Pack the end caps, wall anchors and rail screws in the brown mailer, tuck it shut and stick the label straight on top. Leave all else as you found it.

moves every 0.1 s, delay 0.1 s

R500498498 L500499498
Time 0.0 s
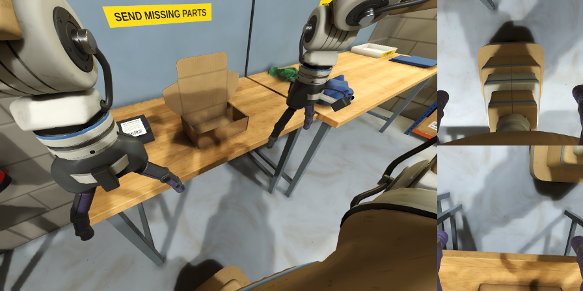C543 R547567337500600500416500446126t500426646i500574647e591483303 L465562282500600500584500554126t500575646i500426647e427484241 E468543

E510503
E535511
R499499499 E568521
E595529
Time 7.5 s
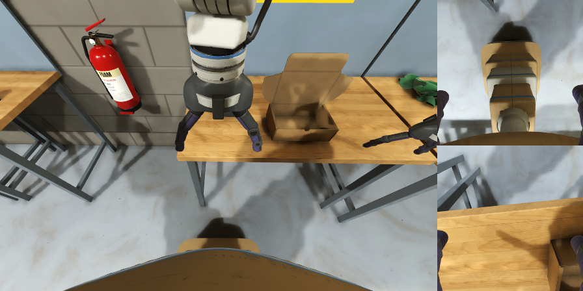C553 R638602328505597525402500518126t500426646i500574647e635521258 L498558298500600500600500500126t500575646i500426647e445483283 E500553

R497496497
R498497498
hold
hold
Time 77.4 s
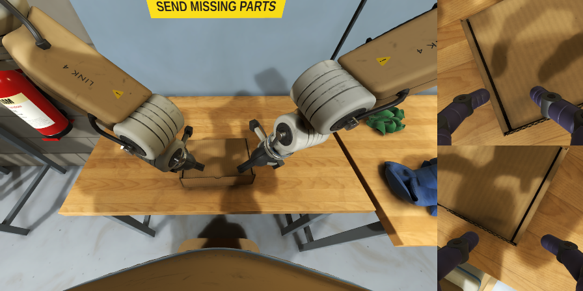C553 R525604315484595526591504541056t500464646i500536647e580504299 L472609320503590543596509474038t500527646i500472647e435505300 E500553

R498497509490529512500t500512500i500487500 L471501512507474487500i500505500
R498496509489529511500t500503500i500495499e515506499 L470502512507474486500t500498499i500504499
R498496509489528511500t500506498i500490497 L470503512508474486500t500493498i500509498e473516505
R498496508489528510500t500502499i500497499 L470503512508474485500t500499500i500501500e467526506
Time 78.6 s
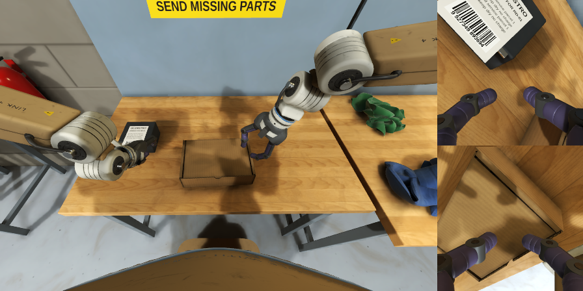C553 R522600327465593506553525419026t500478646i500521646e593515299 L435613335500570571551439560028t500522646i500478646e387531292 E500553

R499497507487523504500 L477495496508484482500e446523450
R499498506489519504500 L482493495506487484500e454525448
R500498505490517503500 L484491495506489485500e464525449
R500498504490516503500 L484490496507490486500e476524457
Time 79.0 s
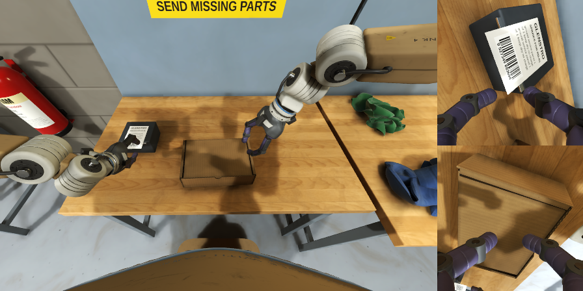C553 R522599330460592501523510403026t500478646i500521646e594518300 L424612334498563577519424563028t500522646i500478646e368541272 E500553

R500497505491515502500 L483490496507490487500e485521466
R501498503494510501500 L488492498506494491500
R501499500497504501500
R501499499 L502496501
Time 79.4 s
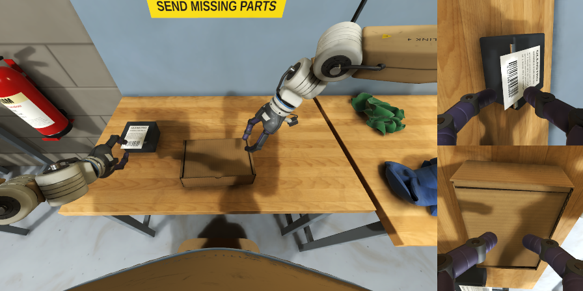C553 R522599332458591498505500400026t500478646i500521646e594520301 L418609333498558581500419558028t500522646i500478646e364547262 E500553

hold
L502498499
hold
hold
L503499498
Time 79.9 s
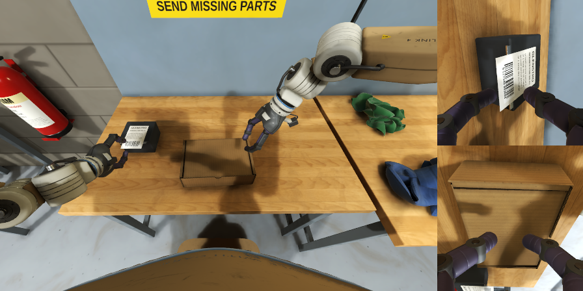C553 R521599332458591497505499400026t500478646i500521646e594520300 L418609333499557582500418557028t500522646i500478646e363547262 E500553

R502499499 L504499498
hold
hold
hold
L501510501
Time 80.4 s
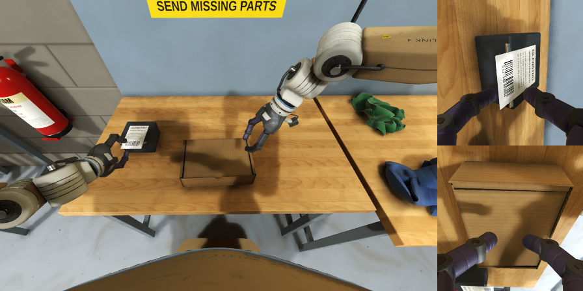C553 R522599332458591497505499400026t500478646i500521646e594520300 L418609333499557582500418557028t500522646i500478646e364547262 E500553

L502520506500499499500
L502518512
L502510515
L501503509
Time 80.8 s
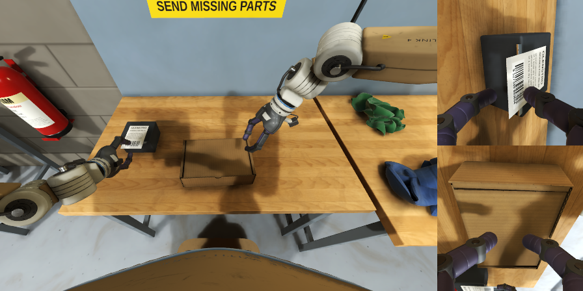C553 R522599332458591497505499400026t500478646i500521646e594520300 L418615338498557582499418557028t500522646i500478646e367550266 E500553

R501498498 L501500502
hold
L501499498
hold
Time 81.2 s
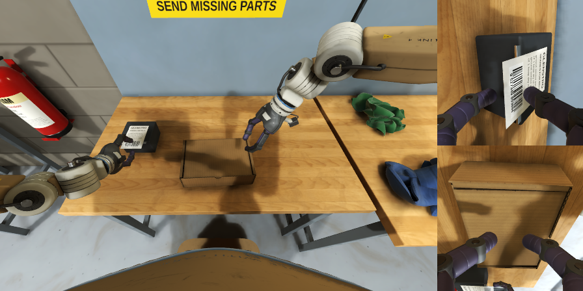C553 R522599332458591497505499400026t500478646i500521646e594520300 L419616340499558582499418557028t500522646i500478646e367550267 E500553

hold
hold
L500499498
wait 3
Lt500495500i500504500
hold
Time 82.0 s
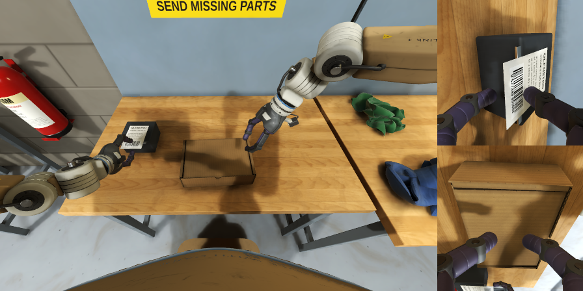C553 R522599332458591497505499400026t500478646i500521646e594520300 L418616339499558582499418558028t500522646i500478646e367550267 E500553

Lt500495500i500505500
Lt500495500i500505500
Lt500495500i500505500
Lt500495500i500505500
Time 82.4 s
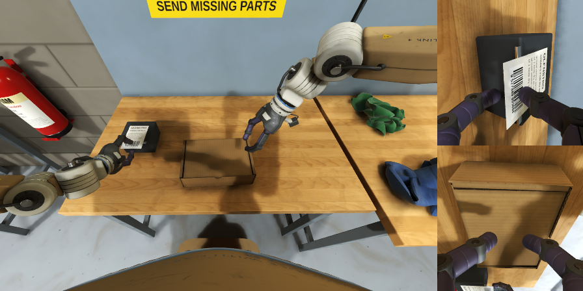C553 R522599332458591497505499400026t500478646i500521646e594520300 L418616339499558582499418558015t500515646i500484646e367550267 E500553

Lt500495500i500505500
Lt500495500i500505500
Lt500495500i500505500
Lt500500499i500505500
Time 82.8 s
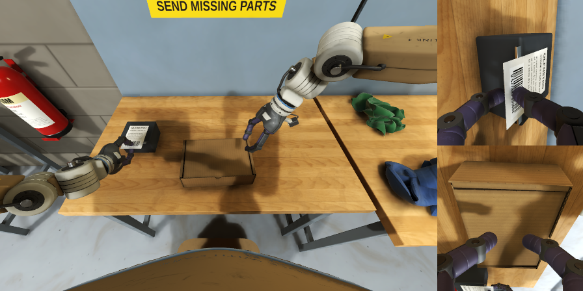C553 R522599332458591497505499400026t500478646i500521646e594520300 L418616339499558582499418557004t500510647i500490647e367550267 E500553

L501493499t500501499i500505500
L501482499t500496499i500502499
L502473499500501500500t500492498i500507496
L502471498t500488496i500512494
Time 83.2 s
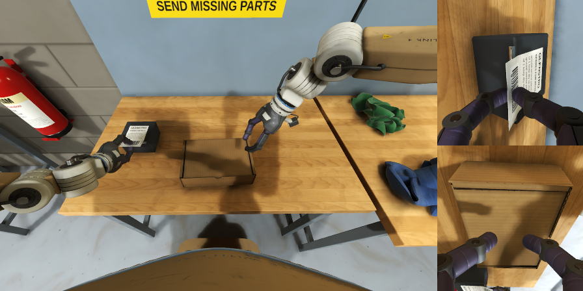C553 R522599332458591497505499400026t500478646i500521646e594520300 L418612340499557582499418557000t500508646i500493647e365546265 E500553

L502470498t500489495i500515492
L502470498i500513493
L504469499499502500500t500492496i500514493e504473513
L508465501498506501500e507468515
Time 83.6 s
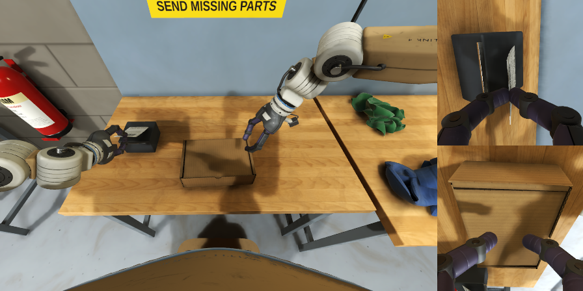C553 R522599332458591497505499400026t500478646i500521646e594520300 L419599340500557582499418557000t500505645i500494646e364537266 E500553

L516467502495512503500
L528478502492521504500
L539488499491527503500
L547494494493530502500
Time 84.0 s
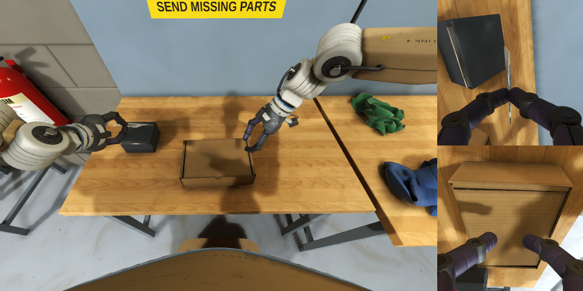C553 R522599332458591497505499400026t500478646i500521646e594520300 L428589340516563576516423561000t500506645i500494646e366528269 E500553

L550497491495531501500
L552499490496532501500
L551500490497532500500e512499517
L551499492498532498500e516500521
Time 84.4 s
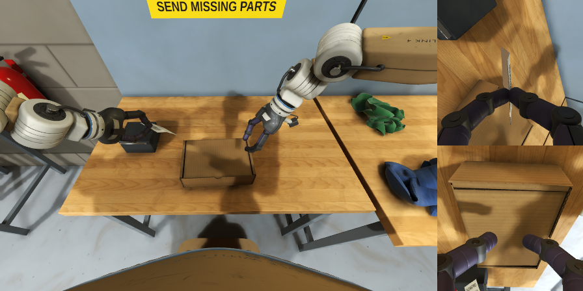C553 R522599332458591497505499400026t500478646i500521646e594520300 L449589337544569557544428554000t500506645i500494646e370528275 E500553

L551497493500532496500e516503521
L549498492501531495500e519506523
L550500491502531494500e523508526
L551503491503530492500e528510527
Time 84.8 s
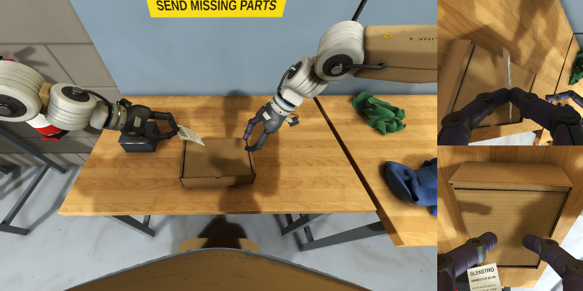C553 R522599332458591497505499400026t500478646i500521646e594520300 L471588333568567530560426530000t500506645i500494646e378529285 E500553

L545506492503527492500e529514526
L538505494504522493500
L525504496503514494500
L511502497501507497500
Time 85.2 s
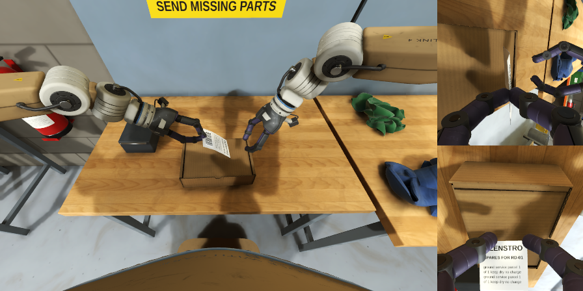C553 R522599332458591497505499400026t500478646i500521646e593520300 L488591330581559506559419505000t500506645i500494646e388534293 E500553

hold
L500498499
hold
hold
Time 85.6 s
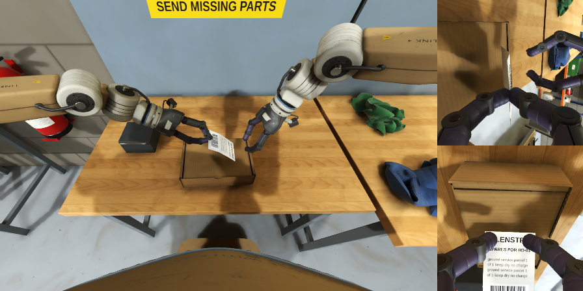C553 R522599332458591497505499400026t500478646i500521646e594520300 L490591330582558503557418503000t500506645i500494646e389534294 E500553

hold
hold
L500498499
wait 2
L500499499
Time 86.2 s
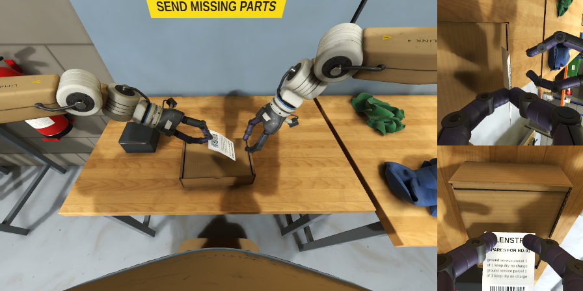C553 R522599332458591497505499400026t500478646i500521646e594520300 L490591330582558504557418503000t500506645i500494646e389534294 E500553

L500501499
L499512499
R499500499 L498524499501499500500
R490504498 L496530499
R480508498501500500500 L493530498
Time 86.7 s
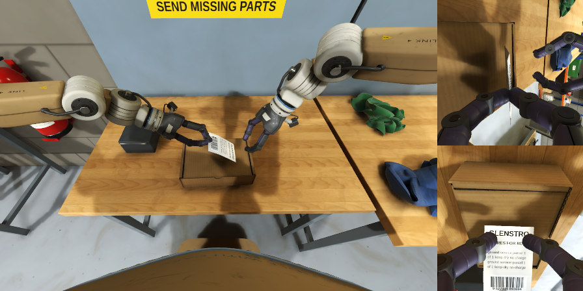C553 R521599332458591497505499400026t500478646i500521646e592521301 L489598330582558504557418503000t500506645i500494646e389539294 E500553

R475511498 L492525498
R476514497 L493519498
R481517497 L496510499t500491495
R486519498
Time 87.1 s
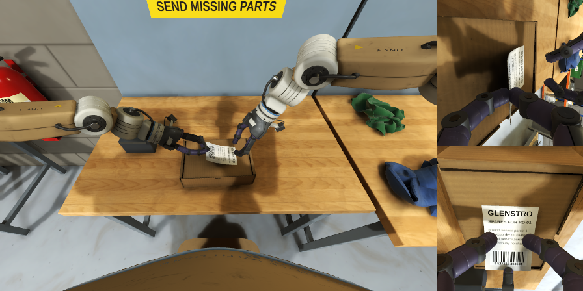C553 R511605331458591498505500400026t500478646i500521646e584525304 L486608330582557504557418503000t500506645i500494646e389544293 E500553

R491518498
R495515499
R498512499
R500508498
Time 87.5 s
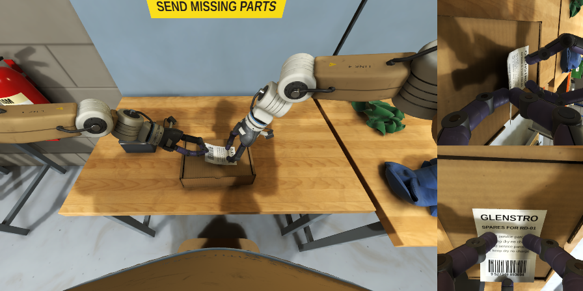C553 R507613331458591498505500400026t500478646i500521646e581530305 L486609330582557505557418503000t500506645i500494646e389544293 E500553

R501505498
hold
L500499499
hold
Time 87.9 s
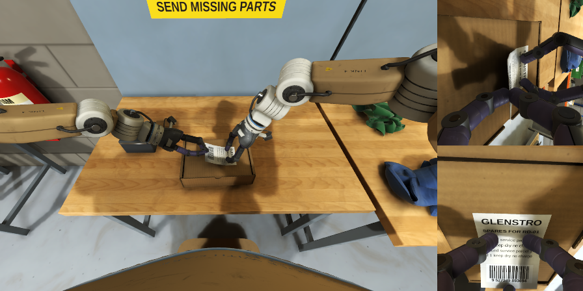C553 R507614332457590499505501400025t500480645i500521646e581530305 L486609330582557505557418503000t500506645i500494646e389544293 E500553

Rt500498501 Lt500493497i500510495
Lt500498499i500504499
Lt500501500i500499500
Rt500497501 Lt500503500i500497500
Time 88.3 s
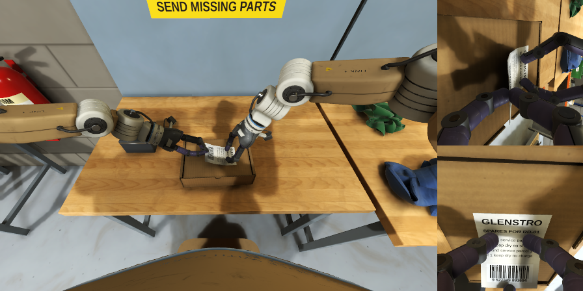C553 R507614332457590499505501400025t500480645i500521646e581530305 L486609330582557505557418503000t500506645i500493646e389544293 E500553

Lt500505500i500495500
Lt500508500i500492500
Rt500497502 Li500492500
Li500493500
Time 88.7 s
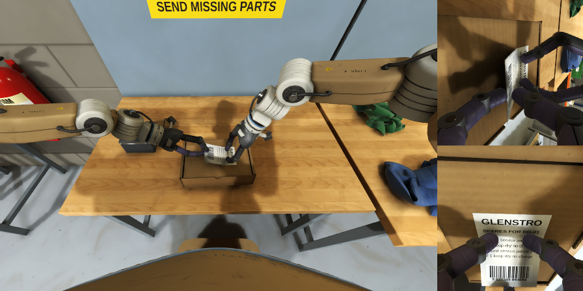C553 R507614332457590499505501400025t500479645i500521646e581530305 L486609330582557505557418503010t500513645i500487646e389544293 E500553

Rt500496502
hold
L499499499t500500501i500499500
L498499499
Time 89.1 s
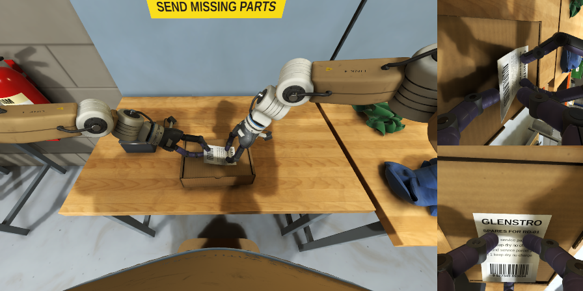C553 R507614332457590499505501400025t500480646i500521646e581530305 L486609330582557505557418503017t500515645i500482646e389544293 E500553

Rt500495502 Li500501500
L498498499i500502500
L498498499i500503500
L498498499i500503500
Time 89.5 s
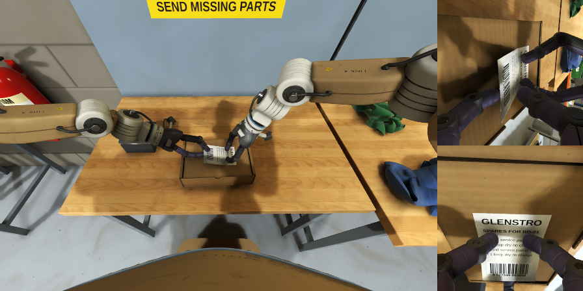C553 R507614332457590499505501400025t500479646i500521646e581530305 L486609330582557505557418503016t500515646i500482647e388544293 E500553

Rt500495502
Rt500494502 L499499499
L499499499
L498499499
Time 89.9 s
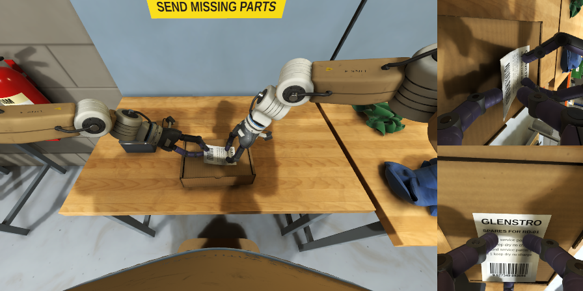C553 R507614332457590499505501400025t500479646i500521646e581530305 L485609330582557505557418503014t500515646i500485647e388544292 E500553

hold
L499498499
L498498499
L497499499
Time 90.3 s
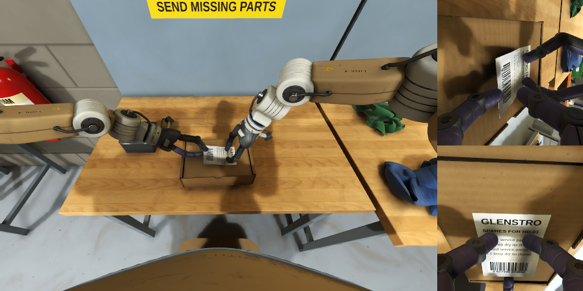C553 R507614332457590499505501400025t500479646i500521646e581530305 L484608330582557505557418503014t500515646i500485647e388544292 E500553

L497499498
Rt500493502 L496499498
Rt500493503 L496499499
L495499499
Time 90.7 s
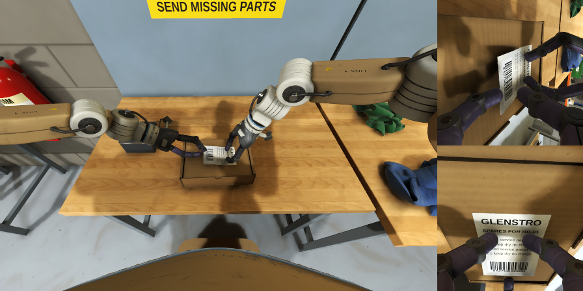C553 R507614332457590499505501400025t500479646i500521646e581530305 L482609330582557505557418503014t500515646i500485647e386544291 E500553

L494499499
L494498499
Rt500493502 L495498499
L495499499
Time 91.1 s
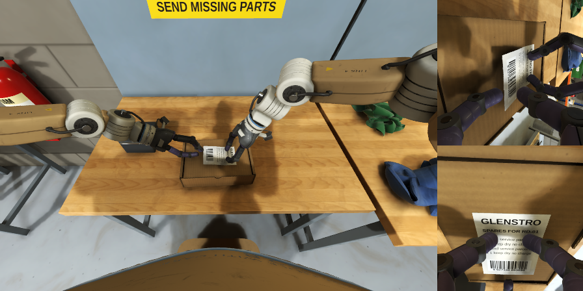C553 R507614332457590499505501400025t500479646i500521646e581530305 L480608330582557505557418503014t500515646i500485647e385543290 E500553

L495499499
hold
hold
L501499499
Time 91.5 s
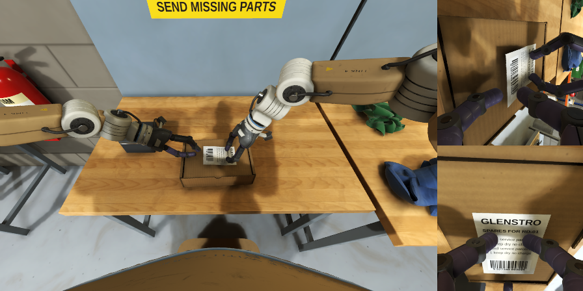C553 R507614332457590499505501400025t500479646i500521646e581530305 L478608330582557505557418503014t500515646i500485647e384543290 E500553

hold
R501503498t500492502 L499498499t500506500i500495500
R501499498 L488492498t500518500i500483500
R501494498 L475484498i500483500
R497491498t500494501 L464475497
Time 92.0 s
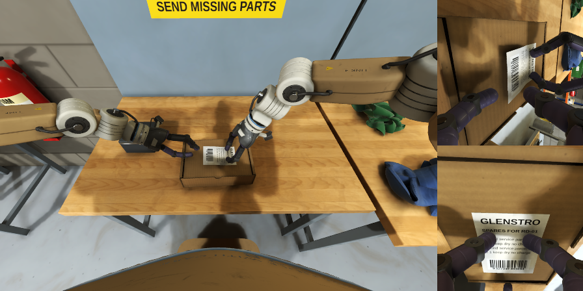C553 R507613331458591498505501400032t500473648i500521646e581529305 L473605329582557505557418503041t500530647i500473647e380541286 E500553

R492490497t500502499 L460470496
R482493497t500506498 L457467496
R476497497 L458468496t500501500
R482503498t500504499 L464472497e487484482
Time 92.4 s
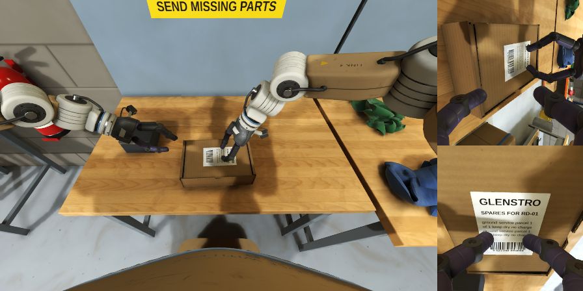C553 R500611331458591498505500400028t500476646i500521646e575529305 L455593328582557505557418503050t500533646i500467647e370533276 E500553

R492508499 L473478497e491486488
R499509499 L485487498
R501506499
R502503499
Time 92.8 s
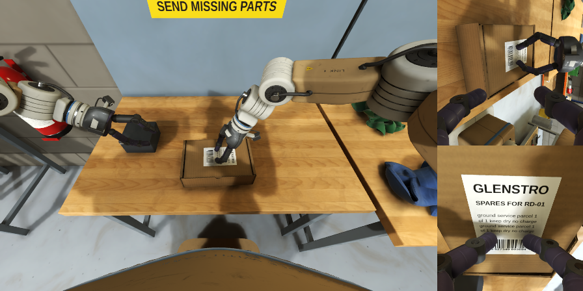C553 R498614331458591498505500400026t500479646i500521646e573531306 L447587328582557505557418503050t500534646i500467647e367529271 E500553

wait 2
Rt500499501 L501498499
R502498498
R501493497
R497490498t500499501
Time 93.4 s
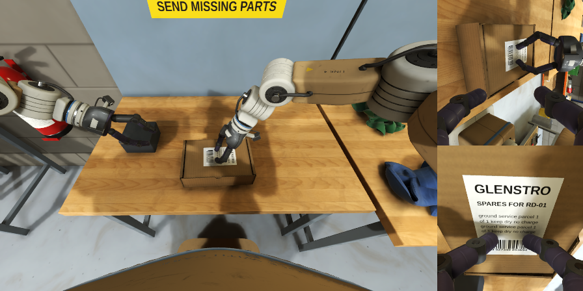C553 R498613331458591498505500400026t500478646i500521646e573530306 L447587328582557505557418503050t500534646i500467647e368529272 E500553

R492490498
R483493498
R476498497t500501499
R481504498 L501499499
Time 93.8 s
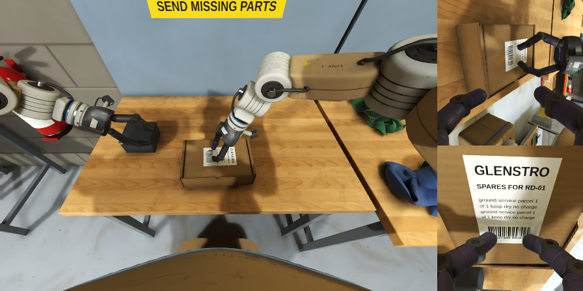C553 R492610330458591498505500400027t500478647i500521646e567529306 L447587328582557505557418503050t500534646i500467647e367529271 E500553

R492508498
R499508499
R501506499
R501503498
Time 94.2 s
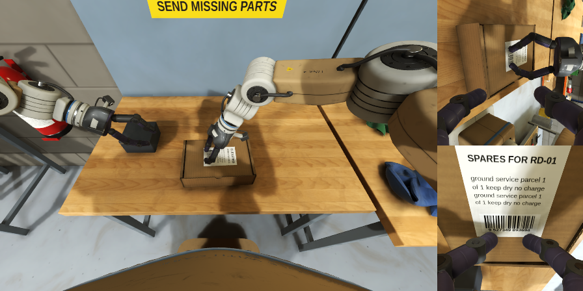C553 R488613330458591498505500400025t500479645i500521646e564532305 L447587328582557505557418503050t500534646i500467647e368529272 E500553

Rt500499501
hold
R502501498t500499501
R502497498t500498501
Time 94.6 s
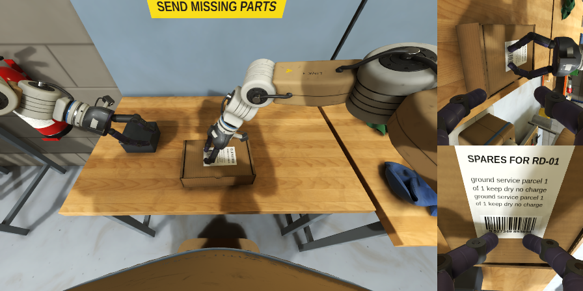C553 R488614330457590499505501400025t500479646i500521646e564532306 L447587328582557505557418503050t500534646i500467647e368529272 E500553

R502490498
R504480499
R509473499t500501500e507479499
R521471499t500501500e517478498
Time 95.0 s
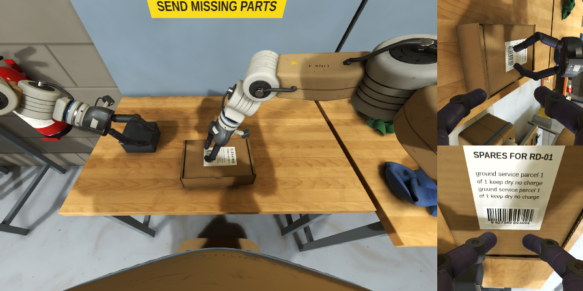C553 R490607330458591498505500400026t500478646i500521646e567527305 L447587328582557505557418503050t500534646i500467647e368529271 E500553

R534472500
R543477501
R546482501
R547484501
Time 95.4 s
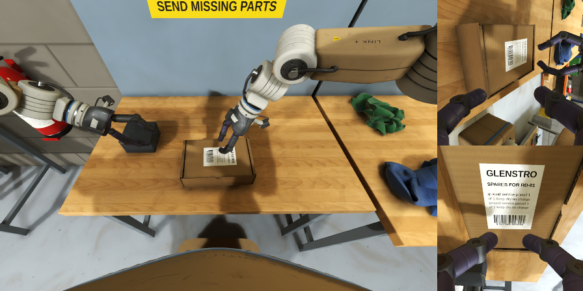C553 R506597331457590499505501400026t500479646i500521646e582520303 L447587328582557505557418503050t500534646i500467647e368529272 E500553

R546485500
R546485501
R544486501
R537487501
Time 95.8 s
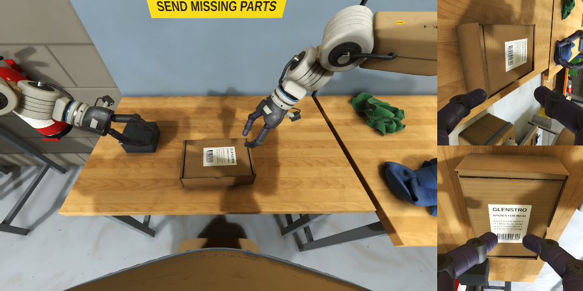C553 R525591332457590499505501400026t500479646i500521646e597516298 L447587328582557505557418503050t500534646i500467647e367529272 E500553

R529490500
R517494499
hold
hold
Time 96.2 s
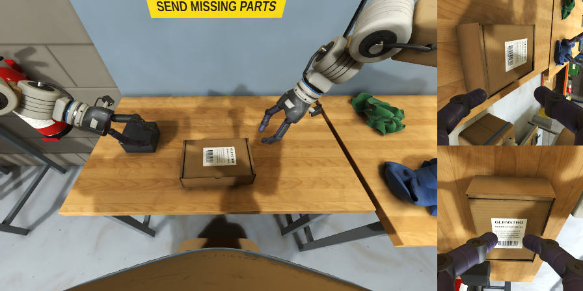C553 R533589332457590498505500400026t500479646i500521646e602515295 L447587328582557505557418503050t500534646i500467647e367529272 E500553

hold
hold
hold
hold
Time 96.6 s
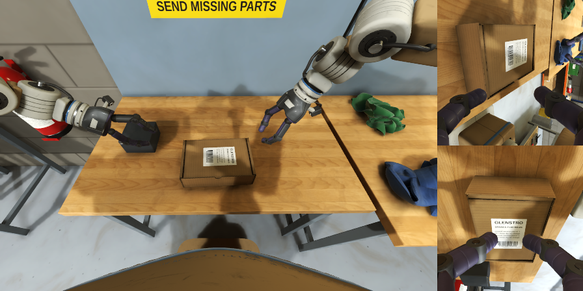C553 R533589332458591498505500400026t500479646i500521646e602515295 L447587328582557505557418503050t500534646i500467647e367529272 E500553

hold
hold
hold
hold
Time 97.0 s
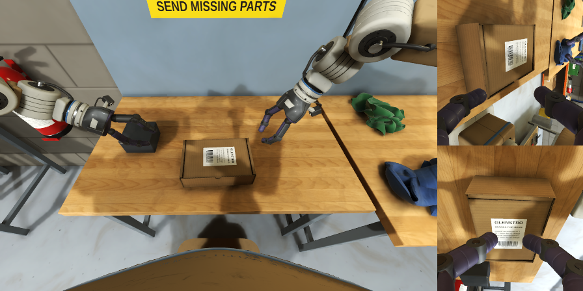C553 R533589332458591498505500400026t500479646i500521646e602515295 L447587328582557505557418503050t500534646i500467647e367529272 E500553

hold
hold
hold
hold
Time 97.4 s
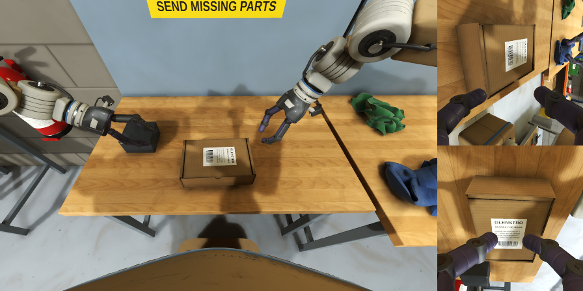C553 R533589332458591498505500400026t500479646i500521646e602515295 L447587328582557505557418503050t500534646i500467647e367529272 E500553

done
